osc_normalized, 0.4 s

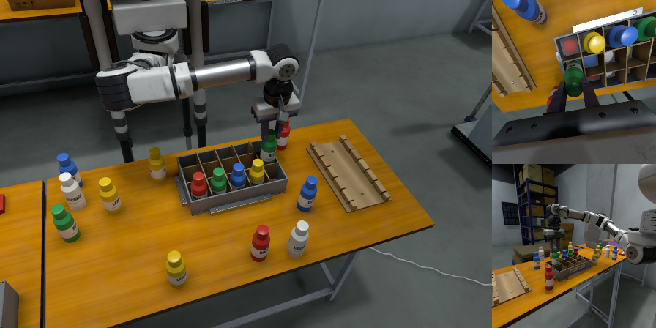R 615 227 160, 0 0 -100, -1 -100 0, 28. Base. Camera 1255 -124 824, -62 28 -73, 34 94 6

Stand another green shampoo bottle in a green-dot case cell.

[0.001, 0.002, -0.229, 0.000, 0.000, 0.000, 0.60, 0.000, 0.000, 0.000]
